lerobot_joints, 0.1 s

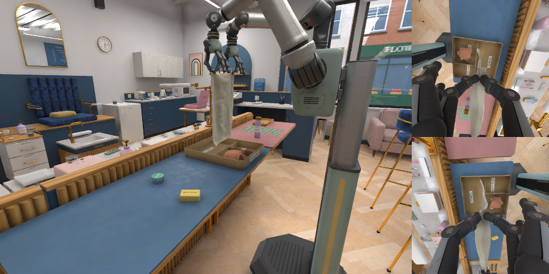R joints 152 7 -131 84 -72 64 -26, 519 -86 495, 1 1 -100, -100 0 -1, 1, tips 0 -6 145, 23 78 145, 0 13 146, -23 78 145. L joints 154 12 -136 86 -75 62 -34, 521 142 495, 0 2 -100, 100 0 0, 0, tips 0 8 146, 23 -77 145, 0 -9 148, -23 -77 145. Torso joints 818. Base. Camera -1 1101 437, 49 -83 -27, -86 -51 0
{"right_j1.pos": 152.4, "right_j2.pos": 6.6, "right_j3.pos": -130.9, "right_j4.pos": 83.7, "right_j5.pos": -71.6, "right_j6.pos": 63.6, "right_j7.pos": -25.6, "right_grip.pos": 1, "right_thumb_x.pos": 0.0, "right_thumb_y.pos": -6.0, "right_thumb_z.pos": 145.0, "right_index_x.pos": 23.0, "right_index_y.pos": 77.9, "right_index_z.pos": 145.2, "right_middle_x.pos": 0.0, "right_middle_y.pos": 13.1, "right_middle_z.pos": 145.8, "right_ring_x.pos": -23.0, "right_ring_y.pos": 77.6, "right_ring_z.pos": 144.9, "left_j1.pos": 153.9, "left_j2.pos": 11.6, "left_j3.pos": -135.5, "left_j4.pos": 86.1, "left_j5.pos": -75.0, "left_j6.pos": 62.3, "left_j7.pos": -34.1, "left_grip.pos": 0, "left_thumb_x.pos": 0.0, "left_thumb_y.pos": 7.7, "left_thumb_z.pos": 145.8, "left_index_x.pos": 23.0, "left_index_y.pos": -77.4, "left_index_z.pos": 145.0, "left_middle_x.pos": 0.0, "left_middle_y.pos": -9.2, "left_middle_z.pos": 147.8, "left_ring_x.pos": -23.0, "left_ring_y.pos": -77.5, "left_ring_z.pos": 145.1, "t1.pos": 817.9, "forward.pos": 0.0, "left.pos": 0.0, "turn_left.pos": 0.0}

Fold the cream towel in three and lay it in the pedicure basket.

{"right_j1.pos": 152.4, "right_j2.pos": 6.6, "right_j3.pos": -130.9, "right_j4.pos": 83.7, "right_j5.pos": -71.6, "right_j6.pos": 63.6, "right_j7.pos": -25.6, "right_grip.pos": 0, "right_thumb_x.pos": 0.0, "right_thumb_y.pos": 8.3, "right_thumb_z.pos": 137.5, "right_index_x.pos": 23.0, "right_index_y.pos": 77.9, "right_index_z.pos": 145.3, "right_middle_x.pos": 0.0, "right_middle_y.pos": -8.5, "right_middle_z.pos": 136.0, "right_ring_x.pos": -23.0, "right_ring_y.pos": 77.7, "right_ring_z.pos": 144.9, "left_j1.pos": 153.9, "left_j2.pos": 11.6, "left_j3.pos": -135.5, "left_j4.pos": 86.1, "left_j5.pos": -75.0, "left_j6.pos": 62.3, "left_j7.pos": -34.1, "left_grip.pos": 0, "left_thumb_x.pos": 0.0, "left_thumb_y.pos": -9.6, "left_thumb_z.pos": 137.0, "left_index_x.pos": 23.0, "left_index_y.pos": -77.4, "left_index_z.pos": 145.0, "left_middle_x.pos": 0.0, "left_middle_y.pos": 17.3, "left_middle_z.pos": 133.9, "left_ring_x.pos": -23.0, "left_ring_y.pos": -78.1, "left_ring_z.pos": 145.4, "t1.pos": 817.9, "forward.pos": 0.1, "left.pos": 0.5, "turn_left.pos": 0.0}
